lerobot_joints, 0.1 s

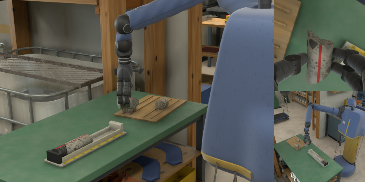R joints 110 31 -121 96 -69 15 33, 817 -198 985, -1 -1 -100, -50 87 -1, 41, tips 0 -32 176, 15 32 178, -15 32 178. Torso joints 728. Base. Camera -567 1261 1644, 64 -71 -29, -75 -66 -3
{"j1.pos": 110.3, "j2.pos": 31.0, "j3.pos": -121.1, "j4.pos": 96.1, "j5.pos": -68.9, "j6.pos": 14.8, "j7.pos": 33.1, "grip.pos": 27, "thumb_x.pos": 0.0, "thumb_y.pos": -31.9, "thumb_z.pos": 175.8, "index_x.pos": 15.2, "index_y.pos": 32.0, "index_z.pos": 177.7, "middle_x.pos": -15.2, "middle_y.pos": 32.0, "middle_z.pos": 177.7, "t1.pos": 727.7, "forward.pos": 0.0, "left.pos": 0.0, "turn_left.pos": 0.0}

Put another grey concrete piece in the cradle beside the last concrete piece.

{"j1.pos": 110.9, "j2.pos": 26.0, "j3.pos": -121.4, "j4.pos": 96.4, "j5.pos": -66.7, "j6.pos": 16.2, "j7.pos": 18.5, "grip.pos": 17, "thumb_x.pos": 0.0, "thumb_y.pos": -8.8, "thumb_z.pos": 167.7, "index_x.pos": 15.2, "index_y.pos": 14.1, "index_z.pos": 172.1, "middle_x.pos": -15.2, "middle_y.pos": 13.3, "middle_z.pos": 172.5, "t1.pos": 727.2, "forward.pos": 0.0, "left.pos": 0.1, "turn_left.pos": 0.0}
